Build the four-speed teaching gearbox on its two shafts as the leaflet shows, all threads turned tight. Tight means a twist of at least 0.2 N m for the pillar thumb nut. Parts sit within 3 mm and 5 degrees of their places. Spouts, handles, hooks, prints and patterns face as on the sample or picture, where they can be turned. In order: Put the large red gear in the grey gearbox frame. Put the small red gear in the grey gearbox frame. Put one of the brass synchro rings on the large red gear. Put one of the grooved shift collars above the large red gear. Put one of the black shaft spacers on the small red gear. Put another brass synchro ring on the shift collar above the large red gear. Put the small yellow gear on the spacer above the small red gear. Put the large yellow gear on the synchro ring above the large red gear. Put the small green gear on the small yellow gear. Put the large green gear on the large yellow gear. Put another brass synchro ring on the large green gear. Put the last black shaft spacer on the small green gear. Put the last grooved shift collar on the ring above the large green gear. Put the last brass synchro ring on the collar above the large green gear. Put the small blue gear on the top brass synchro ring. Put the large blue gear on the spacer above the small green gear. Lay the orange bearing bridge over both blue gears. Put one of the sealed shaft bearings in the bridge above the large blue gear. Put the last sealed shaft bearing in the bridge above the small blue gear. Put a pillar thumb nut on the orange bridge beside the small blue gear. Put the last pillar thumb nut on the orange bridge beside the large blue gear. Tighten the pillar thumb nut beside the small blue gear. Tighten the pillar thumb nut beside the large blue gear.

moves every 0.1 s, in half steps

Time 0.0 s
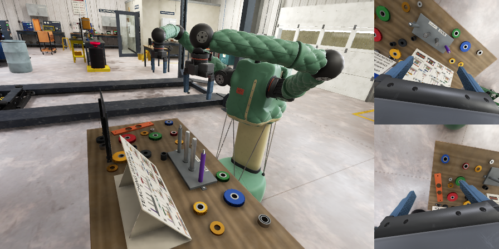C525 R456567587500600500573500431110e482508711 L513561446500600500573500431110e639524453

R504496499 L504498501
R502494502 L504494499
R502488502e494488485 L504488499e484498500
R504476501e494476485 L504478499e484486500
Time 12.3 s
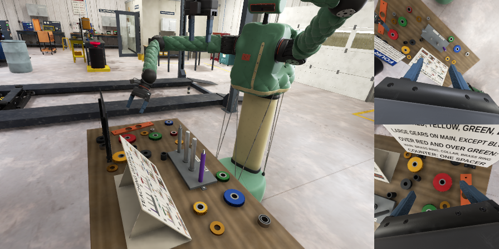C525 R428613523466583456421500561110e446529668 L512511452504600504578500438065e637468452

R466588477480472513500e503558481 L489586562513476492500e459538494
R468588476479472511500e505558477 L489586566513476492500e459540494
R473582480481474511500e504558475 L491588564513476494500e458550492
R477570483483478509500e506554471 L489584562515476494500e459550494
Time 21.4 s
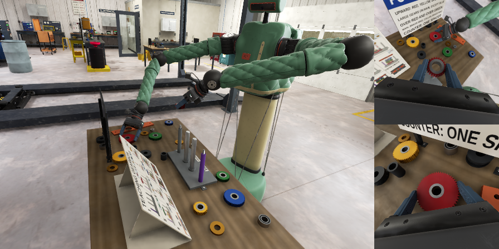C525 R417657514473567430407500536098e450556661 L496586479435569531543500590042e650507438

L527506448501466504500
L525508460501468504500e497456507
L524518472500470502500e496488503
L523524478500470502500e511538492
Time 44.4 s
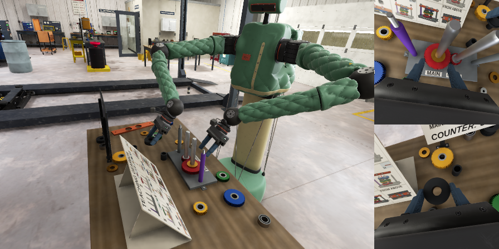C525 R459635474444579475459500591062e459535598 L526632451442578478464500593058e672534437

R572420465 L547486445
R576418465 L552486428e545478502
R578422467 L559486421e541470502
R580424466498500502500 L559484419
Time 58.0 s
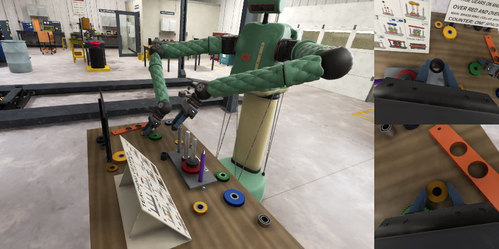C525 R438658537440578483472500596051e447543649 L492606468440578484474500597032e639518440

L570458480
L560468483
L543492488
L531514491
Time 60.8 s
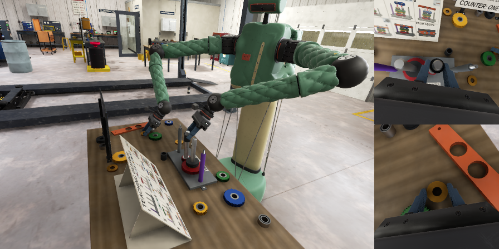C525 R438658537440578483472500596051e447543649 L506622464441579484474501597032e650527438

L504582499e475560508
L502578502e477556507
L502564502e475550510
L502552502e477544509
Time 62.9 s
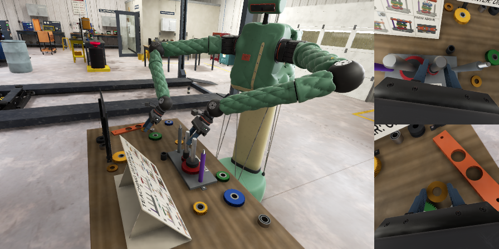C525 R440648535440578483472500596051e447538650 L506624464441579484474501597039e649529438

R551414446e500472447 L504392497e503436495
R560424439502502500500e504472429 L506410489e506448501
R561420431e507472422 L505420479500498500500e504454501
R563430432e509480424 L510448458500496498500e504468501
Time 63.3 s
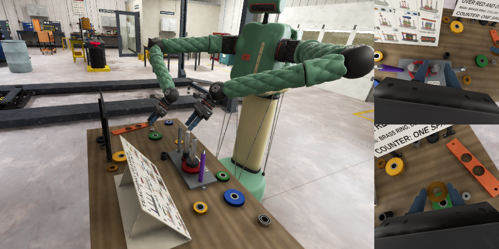C525 R451631523441579483472499596051e447531639 L507604462441579483474501596039e653516437

R563434430e513480419 L513468437502496498535e514480500
R564434426e515486411 L518484415502494498500e518492497
R566438424e518488413 L522496404500492498500e516500498
R566444424e523488410 L522512400500492498500e508506499
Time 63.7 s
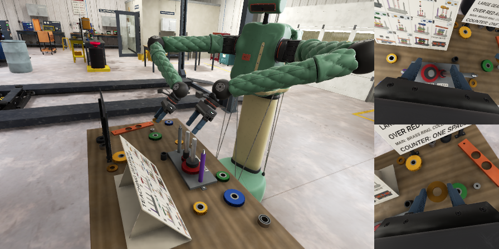C525 R464619507441579484473499596051e449527623 L510601445443580481470501595074e659512437

R566446424e528492411 L520524402500494500500e504512499
R566450424e530492411 L519536406502494498500
R567450422e537492404 L519546408502492498500
R569454421498498500500e537492410 L518550413500494498500
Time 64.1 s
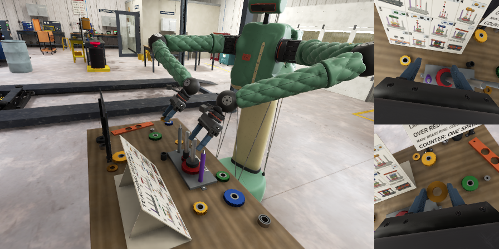C525 R476610492441579484472499596051e455523605 L513607426445581480466500594074e661514436

R569458421498498498500e543494407 L521554418498494498500
R573466419 L523562420498494500500
R573474419500498500500 L521562424498492502500
R575484418 L520570428498488502500
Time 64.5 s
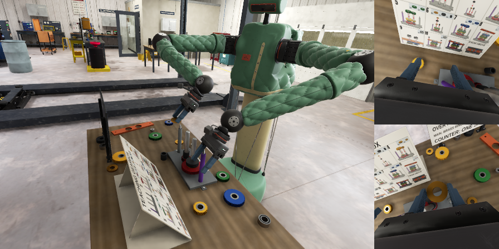C525 R493602472441579483471500596051e464522586 L518622406446581477461500592074e661522436

R571490419e563516406 L519572435498484502500e464556503
R569494419e568516409 L516572445497484505500e466556505
R567500422e570520411 L514572456497484505500e467562507
R554516442 L510564472498488502500e465560507
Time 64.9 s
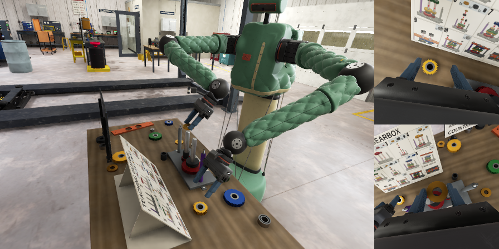C525 R508602453441579483471499596051e477523568 L521639393447579470451500587074e658532437

R539528460 L506552485498492502500e465550507
R519528481 L502534498e469536507
R507518495 L501522504498498500500e471526506
R500506502
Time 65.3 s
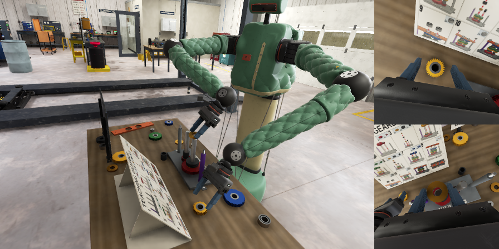C525 R513608447441579483471500596051e483527562 L521648390447579468448500585074e656538438

R501500504 L501500506
hold
hold
hold
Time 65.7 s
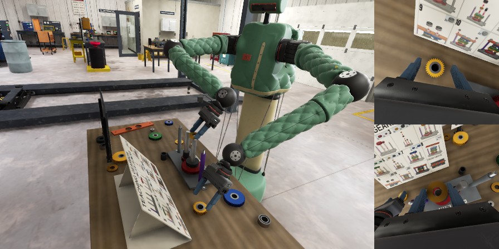C525 R513608447441579482471500596051e483528561 L521648390447579467447500585074e656538438

hold
R499496506 L501496504
R497496508
hold
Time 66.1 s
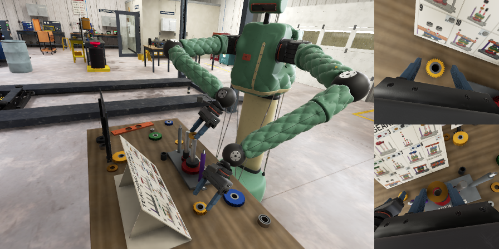C525 R513608448441579482471500596051e482528562 L521648390447579467447500585074e656538438

hold
hold
R502504502 L501508504
R504512501 L499522506
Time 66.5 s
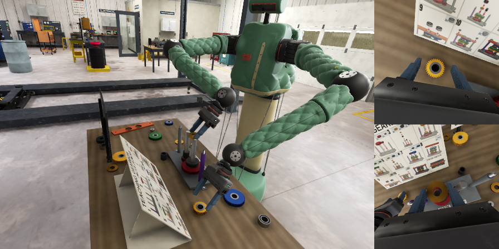C525 R513609448441579482471500596051e483528562 L521649390447579467447500585074e656539438

R505516503 L499534506
R503516504 L499536506
R501520504498500502500 L501530506
R499528504 L501522506
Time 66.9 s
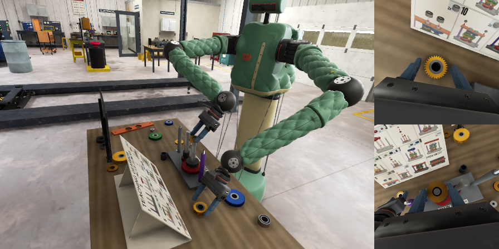C525 R514612447441579482471500596051e483531561 L521656390447579468447500585074e654544439

R499548504 L501508506
R499566504
R499580504
R499580504
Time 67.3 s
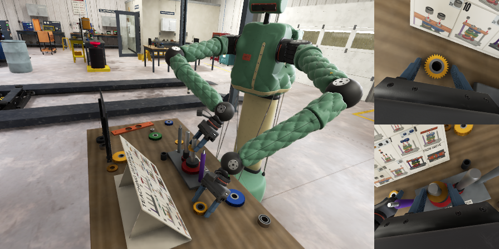C525 R514627447441578482471500596051e485539560 L521658390447579467447500585074e653545439

R499570504e526548484
R499556504 Le468502503
R499538504
R499522504
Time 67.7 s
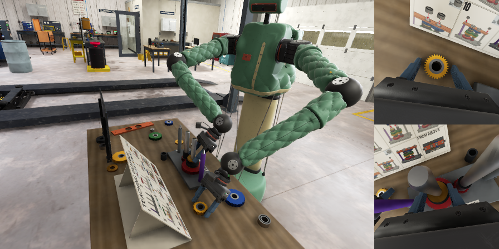C525 R514640447441578482471500596051e488546559 L521658390447579467447500585074e653544439

R499508504
hold
R499496504500500500510 L501496504502500500465
R499496504500500500506
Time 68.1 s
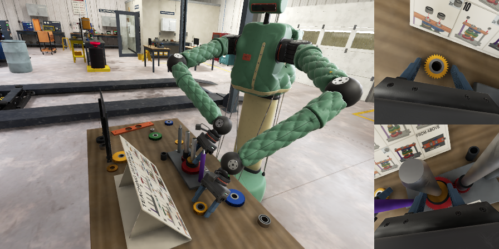C525 R514642447441578482471500596051e488547559 L521658390447579468447500585074e652544439

hold
hold
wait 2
R500496502
hold
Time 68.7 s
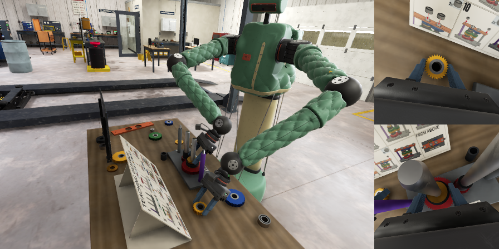C525 R513642448441578482471500596057e488547559 L521658390447579468447499585052e652544439

R500496502
hold
R500496502
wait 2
R500484502
R500470502
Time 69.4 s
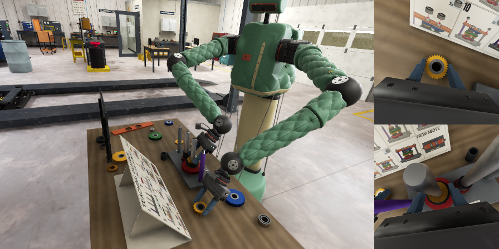C525 R514641447441578482471500596057e488546559 L521658390447579468447499585052e652544439

R500446502
R501426504
R501404504
R501394504
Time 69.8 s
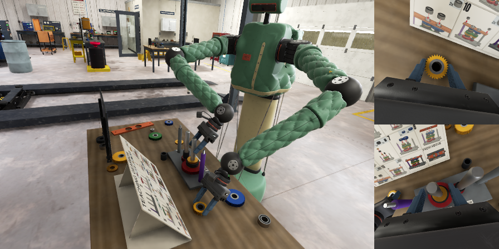C525 R514624448441578482471500596057e485539560 L521658390447579468447499585052e652544439

R500394502e495450497
R497402505e496450499
R481418511 L503486506
R462436520 L501470506
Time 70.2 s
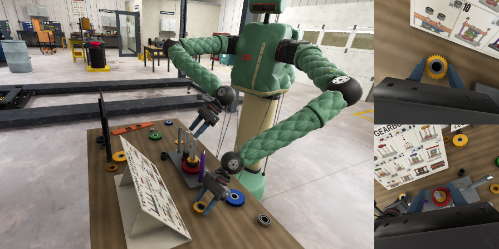C525 R511605449441578482471500596057e482526563 L521657390448579468447499585052e653544439

R436456531 L497444510498502500500
R413466541500500498540 L495420519
R403484544502498498540 L493404533498506500500e501456494
R401492543502498498540 L490396546500508500500e501450494
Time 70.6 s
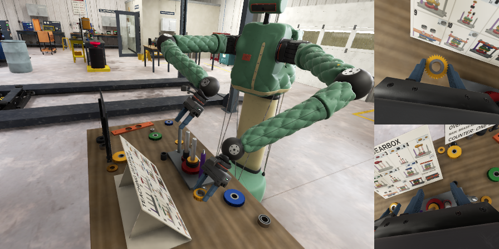C525 R493600456442579482470500595076e472522575 L520641394447578469450500587052e657536437

R402506538500498498540 L488398554500508500500e501454496
R400518535500498498523 L487404561500508500500e502458498
R401528528 L483408567500508500500e496462499
R401532526500498500500 L480414574500508500500e490464499
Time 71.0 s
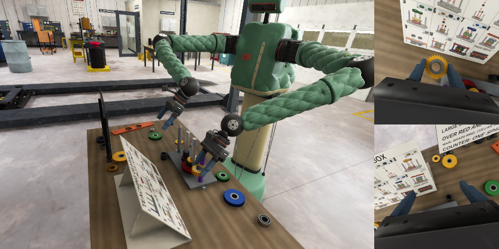C525 R475603462443580481469500595110e464522587 L517624405445579471454500589052e662525436

R403538526500496500500 L479420582500508500500e484470500
R401540526500496500500 L479426590500508498500e480474501
R404546524500496502500 L480434596502508498500e474476502
R410546517498496502500 L478442596502508500500e470478502
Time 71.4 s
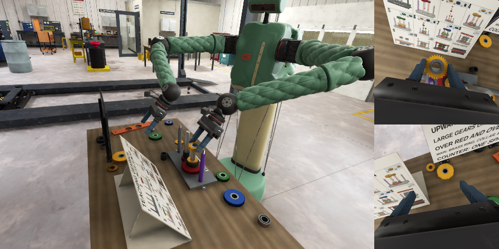C525 R452614468443580480466499594110e459527596 L512607425444579475460501592052e662517436

R411554513498496500500 L480450600502508500500e468484503
R414556508 L481456604500508498500e464486503
R416566506500496500500 L482468610500508498500e456492504
R423570501500494500500e514552482 L482482610500508500500e456504500
